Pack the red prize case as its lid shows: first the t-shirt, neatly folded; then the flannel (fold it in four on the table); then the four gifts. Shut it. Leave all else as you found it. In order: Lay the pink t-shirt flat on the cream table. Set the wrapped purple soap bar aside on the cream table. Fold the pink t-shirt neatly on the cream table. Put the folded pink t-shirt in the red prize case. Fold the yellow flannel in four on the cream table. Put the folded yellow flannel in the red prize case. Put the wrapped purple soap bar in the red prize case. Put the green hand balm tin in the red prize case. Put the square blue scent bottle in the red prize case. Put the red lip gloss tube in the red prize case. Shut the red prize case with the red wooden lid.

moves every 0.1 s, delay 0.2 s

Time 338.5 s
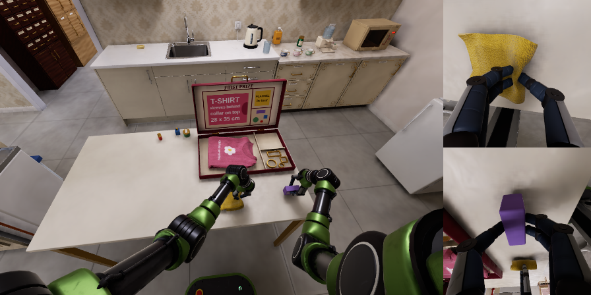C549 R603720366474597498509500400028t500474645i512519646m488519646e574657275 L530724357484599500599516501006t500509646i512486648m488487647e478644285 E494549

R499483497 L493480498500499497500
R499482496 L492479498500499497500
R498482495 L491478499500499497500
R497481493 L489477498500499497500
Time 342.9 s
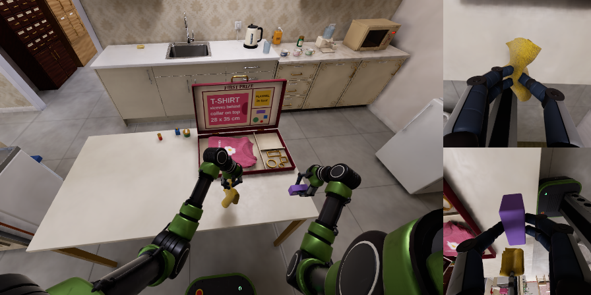C549 R598690350474596498509500400028t500474645i512518646m488519646e568660264 L516690355499600500600501506005t500509646i512486648m488488647e465652277 E494549

Re502506503 Le501506502
Re502511504 Le501510503
Re503514505 Le501513504
Re504518506 Le502517505
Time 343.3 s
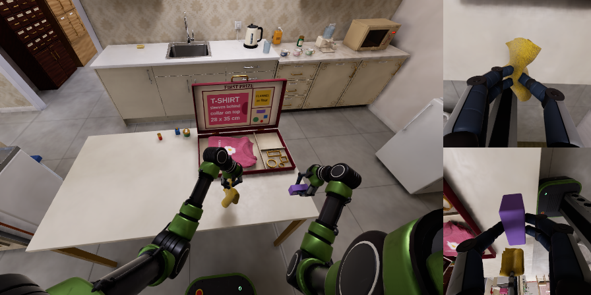C549 R598689350474596498509500400028t500474645i512518646m488519646e569660264 L516689355500600500600501506005t500509646i512486648m488488647e465652277 E494549

Re505521508 Le502519506
Re506523509 Le503522507
R499497499e507525510 Le503523508
Re507526511 Le503524508
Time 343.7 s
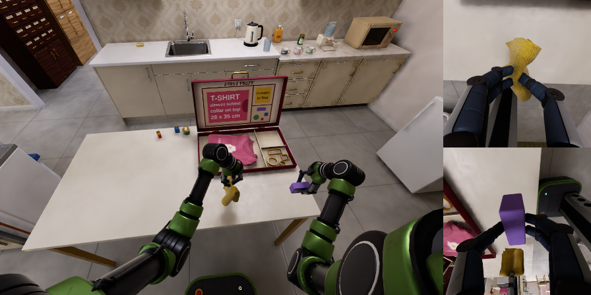C549 R598683350474597498509500400028t500474645i512518646m488519646e569659266 L516683355500600500600500506005t500509646i512486648m488488647e466651278 E494549

Re508526512 Le504524509
Re508526513 Le504524510
Re508526513 Le504524510
Re508525513 Le504523510
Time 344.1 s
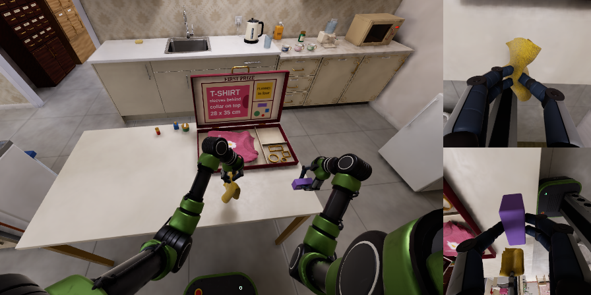C549 R598675350474597498509500400028t500474645i512518646m488519646e571658268 L517674355500600500600500506005t500509646i512486648m488488647e467649280 E494549

Re508523513 Le504521510
R500499499e508520512 Le504518509
Re507517510 Le503516508
Re506514509 Le503513507
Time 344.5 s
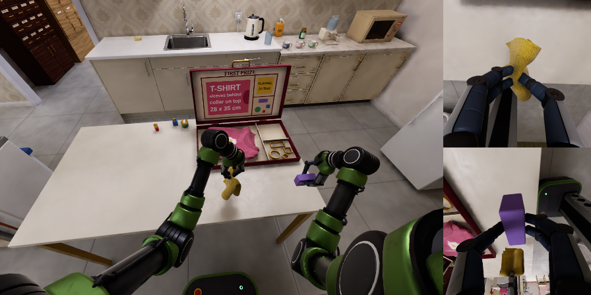C549 R598666350474597498509500400028t500474645i512518646m488519646e574657272 L516666355500600500600500506005t500509646i512486648m488488647e468647283 E494549

R499500498 L499500498
hold
hold
R499499499
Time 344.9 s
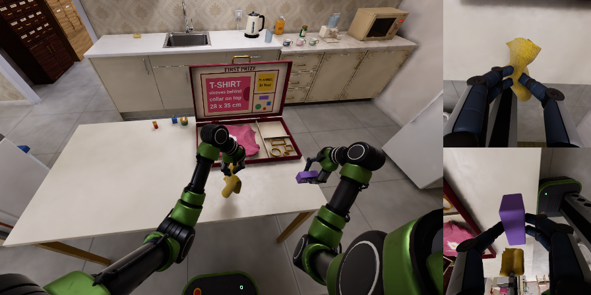C549 R598661350474596498509500400028t500474645i512518646m488519646e575657274 L516660355499600500600501506005t500509646i512486648m488488647e469647285 E494549

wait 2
R507499499 L509496502501500498500
R514500498 L518493504501499497500
R520501497500499500500 L527490506501499495500
R522501496 L530489507501499494500
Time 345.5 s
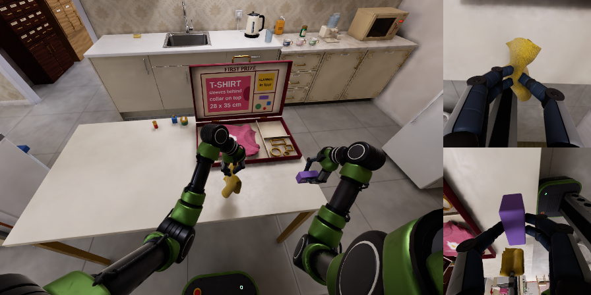C549 R598661350474597498509500400028t500474645i512518646m488519646e576657275 L517660355500600500600500506005t500509646i512486648m488488647e469647285 E494549

R523501496 L531489507501499493500
R522501496 L531490507501499492500
R521501497500499499500 L531490507501498492500
R521501497 L531490507501498491500
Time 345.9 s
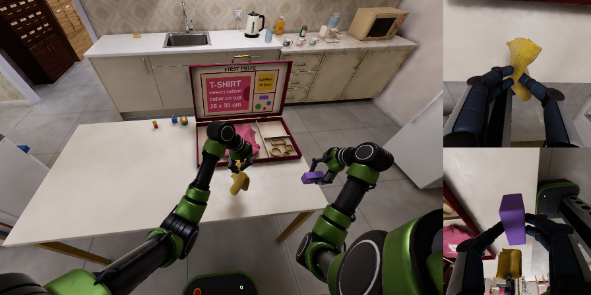C549 R604661349474596497510500401028t500474645i512518646m488519646e578656276 L525658357505600500600495506005t500509646i512487648m488488647e472644288 E494549

R520501496 L531491507501498491500
R520501496500499500500 L531491507501498491500
R518501496500498500500 L530492507502498490500
R518501496 L530493507502498490500
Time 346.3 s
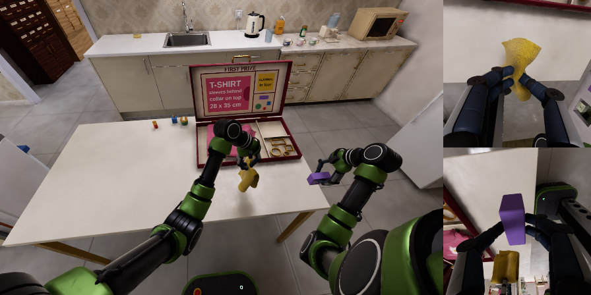C549 R611662349474597497511500401028t500474645i512518646m488519646e581655277 L535655360513599501599487508005t500509646i512487648m488488647e475642290 E494549

R516500496 L530493507502498489500
R515501496 L531493507502498490500
R515501496500499499500 L531494507501498489500
R514501496500498500500 L531495507501498489500
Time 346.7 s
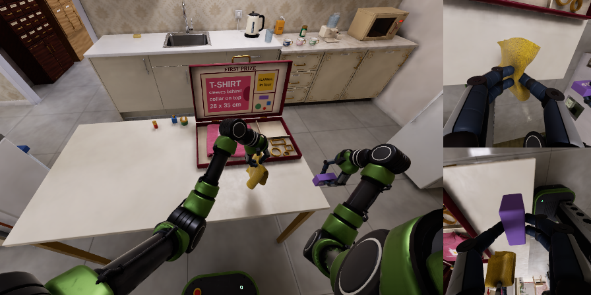C549 R617663348474597496512500401028t500474645i512518646m488519646e584654277 L545653363523597503597477510005t500510646i512487647m488488647e477640291 E494549

R514501496 L530496507501498489500
R513500496 L530496507502498490500
R513501495500499499500 L530496507502498490500
R512501495 L531496507502498490500
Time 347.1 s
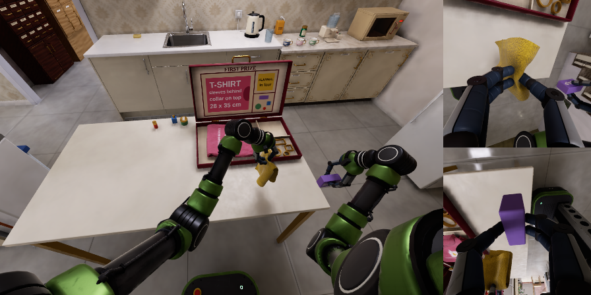C549 R621663347474597496514500401028t500474645i512518646m488519646e586653278 L555651365533594505594467511005t500510646i512487647m488488647e480639292 E494549

R512501495501498499500 L531496507501498490500
R511501495 L531496507501499491500
R511501495 L531496507501499491500
R510501496500499500500 L531497507502499492500
